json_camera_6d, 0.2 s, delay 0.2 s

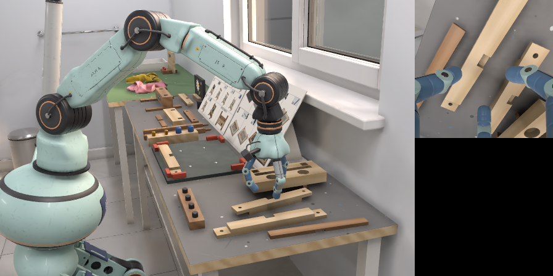R 157 124 1128, 5 95 32, -28 -30 91, 58, tips 0 -37 146, 32 19 146, -32 19 146. Base. Camera 585, -5 -95 -32
{"arm": {"position": [0.157, 0.124, 1.128], "rotation": [-0.958, 0.137, -0.250, -0.281, -0.296, 0.913], "gripper": 0.058, "thumb": [0.000, -0.037, 0.146], "index": [0.032, 0.019, 0.146], "middle": [-0.032, 0.019, 0.146]}, "base": [0.000, 0.000, 0.000]}

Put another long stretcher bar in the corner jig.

{"arm": {"position": [0.158, 0.177, 1.141], "rotation": [-0.961, 0.133, -0.243, -0.272, -0.298, 0.915], "gripper": 0.058, "thumb": [0.000, -0.037, 0.146], "index": [0.031, 0.019, 0.146], "middle": [-0.031, 0.019, 0.146]}, "base": [0.000, 0.000, 0.000]}
